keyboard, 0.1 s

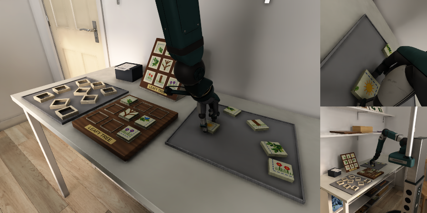R 173 330 462, 18 97 -16, 66 0 75, 31, tips 15 14 124, 15 75 125, 7 44 67. Camera 351, 1 50 87, 100 -2 0

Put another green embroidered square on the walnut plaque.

> x15
